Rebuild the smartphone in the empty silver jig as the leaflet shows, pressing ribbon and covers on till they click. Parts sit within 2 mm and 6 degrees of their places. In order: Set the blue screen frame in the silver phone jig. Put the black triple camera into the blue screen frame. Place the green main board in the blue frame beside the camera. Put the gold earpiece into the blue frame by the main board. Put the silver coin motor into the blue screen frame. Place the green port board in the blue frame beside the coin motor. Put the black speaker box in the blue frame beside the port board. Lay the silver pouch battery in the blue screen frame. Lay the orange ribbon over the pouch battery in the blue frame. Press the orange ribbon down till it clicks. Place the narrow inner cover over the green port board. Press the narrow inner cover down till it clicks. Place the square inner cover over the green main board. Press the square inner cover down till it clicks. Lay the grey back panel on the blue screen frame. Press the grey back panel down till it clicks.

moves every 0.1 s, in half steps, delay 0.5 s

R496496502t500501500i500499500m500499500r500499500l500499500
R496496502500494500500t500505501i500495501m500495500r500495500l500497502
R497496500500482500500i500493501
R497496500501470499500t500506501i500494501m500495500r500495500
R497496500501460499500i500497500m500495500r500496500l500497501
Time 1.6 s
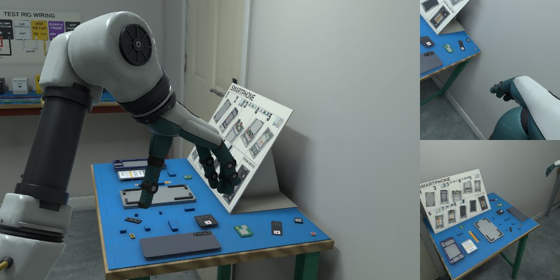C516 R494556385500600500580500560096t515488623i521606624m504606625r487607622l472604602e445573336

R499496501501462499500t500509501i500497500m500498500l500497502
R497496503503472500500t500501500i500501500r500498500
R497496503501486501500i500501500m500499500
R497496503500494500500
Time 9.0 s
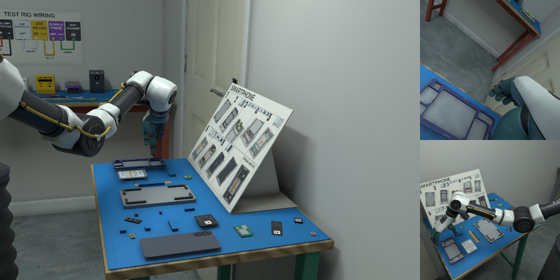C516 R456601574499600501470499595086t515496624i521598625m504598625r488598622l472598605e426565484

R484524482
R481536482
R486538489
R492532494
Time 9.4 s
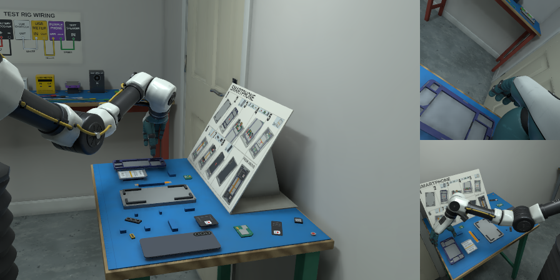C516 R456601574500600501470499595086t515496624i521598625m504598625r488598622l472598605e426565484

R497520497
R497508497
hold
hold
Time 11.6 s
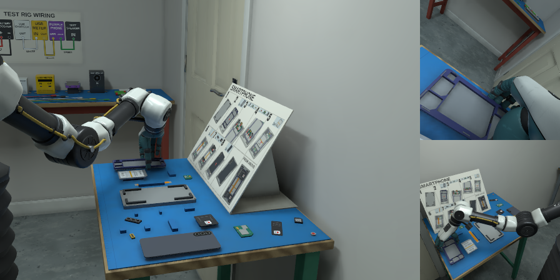C516 R453612571500600501470499595072t516504625i521590626m504591625r487590622l473585610e424572480

R504464480
R513452456
R525458425501500498500
R535474400
R541488386498498499500
R541494386498498499500
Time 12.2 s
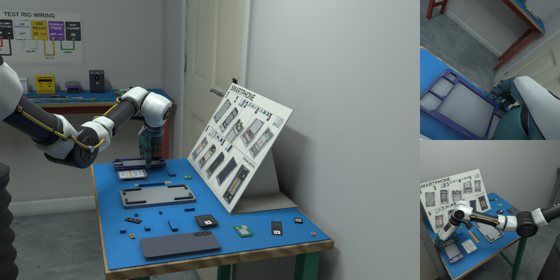C516 R453610571500600501470499595072t515504625i521590625m504590626r487590622l473586610e424573479

R541496386498498499500
R541498386498498499500
R539500389500498500500
R536502395500498500500
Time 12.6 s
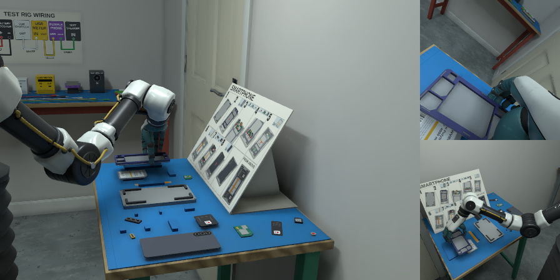C516 R460603553501600503470498595072t515504625i521590625m504590626r487590622l473586610e430583465

R527502419
R515504450500498500500
R505506478
R501506493
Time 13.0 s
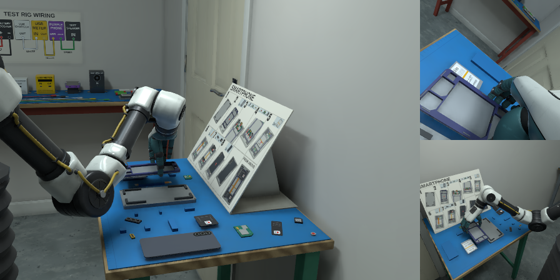C516 R469603529503600503469498595072t515504625i521590625m504590626r487590622l473586610e444589440

R498502499
hold
hold
R498496499
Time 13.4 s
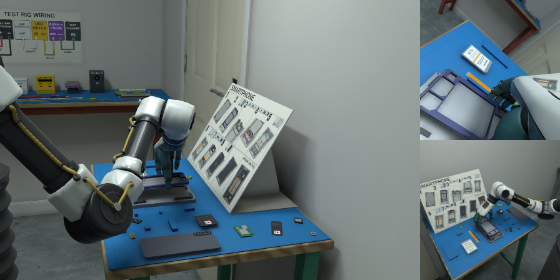C516 R474605514503600503467498595072t515504625i521590625m504590626r487590622l473586610e453586423

R498498499
R500502500
R501508498498502499500
R501512498
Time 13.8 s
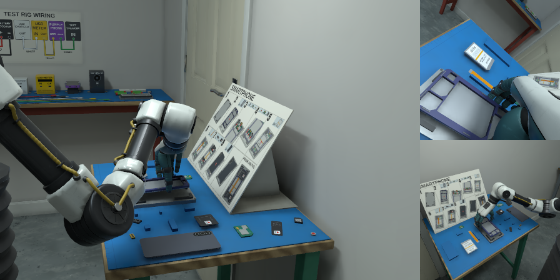C516 R474606514503600503467498595072t515504625i521590625m504590626r487590622l473586610e453586422

R498514499
R498512499
R498508499
R497504497
R497500495499500502500
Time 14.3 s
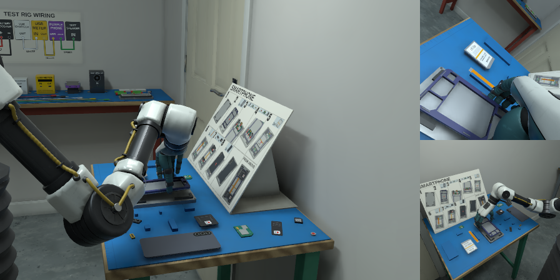C516 R475607514503600502468499595072t515504625i521590625m504590626r487590622l473586610e453586423

R495500496497500503500
R496502499499500504500
R497502500499500504500
R498500499497500503500
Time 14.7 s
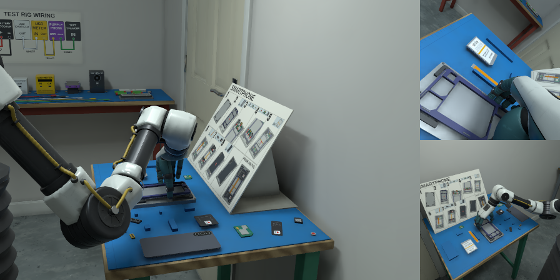C516 R475610514503600502468499595072t515504625i521590625m504590626r487590622l473586610e452587422

R498500499
hold
hold
R497496500
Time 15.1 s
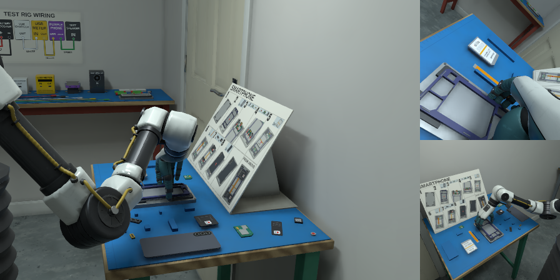C516 R475611513501600502468499595072t515504625i521590625m504590625r487590622l473586610e452587422

hold
hold
hold
R498498499t500508500i500496500m500498500r500498500
R498500499t500501500i500499500m500499500r500499500l500501500
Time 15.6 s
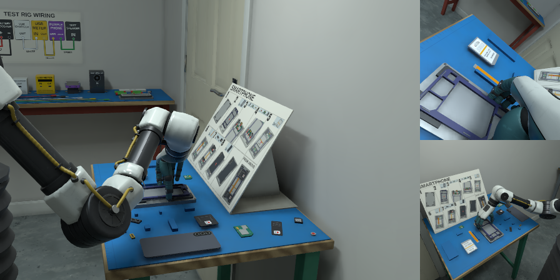C516 R475611513500600501468499595072t515504625i521590625m504590625r487590622l473586610e452587423

Rt500498500i500502500m500502500r500502500l500502500
R498500499t500497500i500504500m500504500r500504500l500504499
Rt500496500i500505500m500505500r500505500l500504499
hold
Rm500504500
Rm500504501
hold
Rm499504501
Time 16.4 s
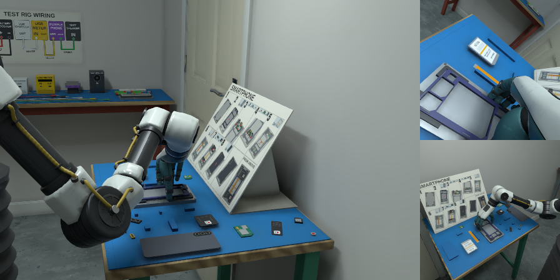C516 R475611513500600501468499595077t515500625i521593625m504591625r487593622l473588609e452587422

Rt500501500
R499502502
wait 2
R498492499
R498482499m500503500
R499470502i500501500m500501500r500502500l500503499
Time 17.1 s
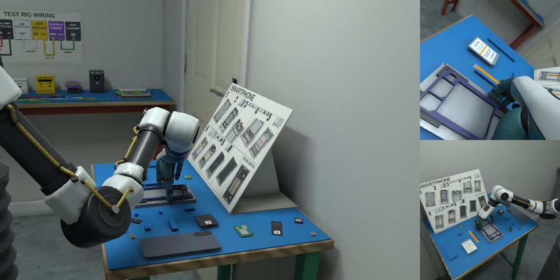C516 R475611513500600501468499595082t515498625i521595625m504596626r487595622l472591609e452587423

R497466500t500499500m500499500l500505498
R496478499l500505498
R497490500
Rl500502499
Rm500499499
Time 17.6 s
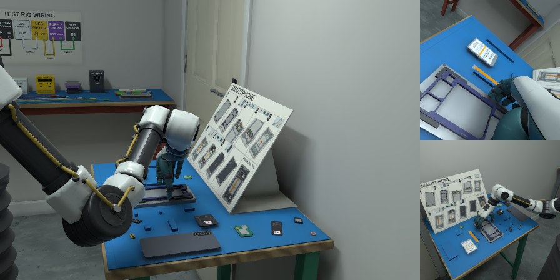C516 R475608514500600501468499595084t515498625i521596625m504598626r487595622l472592608e453586423

hold
Rt500499500i499501500m500494499r500499500
Rt500496500i498504500m500473492r500483498l500494502
Rt500493499i496507499m501453471r501454482l503468501
